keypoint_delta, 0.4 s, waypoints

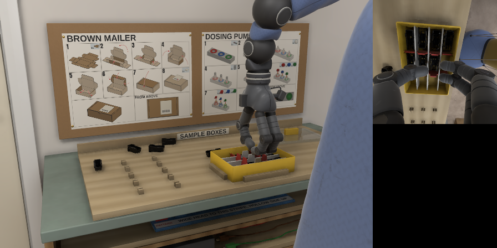R 178 292 853, 0 100 -1, 36 0 -93, 23, tips 0 -25 159, 15 20 160, -15 20 160. Base. Camera 364, 0 25 97, 100 1 0

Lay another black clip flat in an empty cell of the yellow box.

R500490501495500510504500488t500495500i500507500m500507500 B500500500
